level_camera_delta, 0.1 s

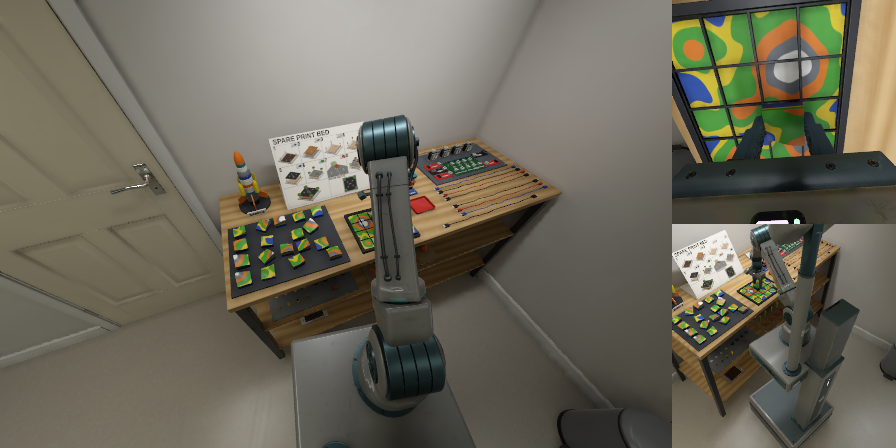R 177 685 628, 1 100 0, -33 0 94, 44. Base. Camera 715, 0 75 66, 100 0 0

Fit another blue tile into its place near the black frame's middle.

R500501500500500501510 B500500500
